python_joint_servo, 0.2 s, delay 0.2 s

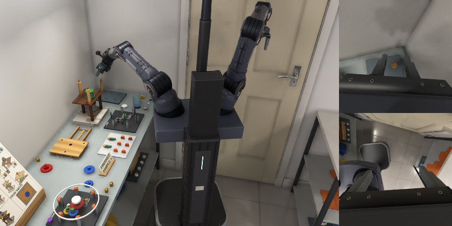R joints 44 -23 18 100 -11 93 -28, 241 -368 509, 0 0 -100, 0 -100 0, 110. L joints 27 66 -2 40 -48 37 51, 681 587 162, 36 47 -81, 79 -61 0, 40. Torso joints 582. Base. Camera -1355 309 1165, 82 -10 -56, -11 -99 2
right.servo_j([0.774, -0.403, 0.318, 1.745, -0.187, 1.620, -0.495])
right.gripper.move(0.110)
left.servo_j([0.469, 1.156, -0.032, 0.697, -0.835, 0.654, 0.890])
left.gripper.move(0.040)
torso.move(0.582)
base.move(0.000, 0.000, 0.000)

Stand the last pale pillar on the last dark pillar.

right.servo_j([0.774, -0.403, 0.318, 1.746, -0.187, 1.619, -0.494])
left.servo_j([0.503, 1.257, -0.007, 0.642, -0.899, 0.613, 0.934])
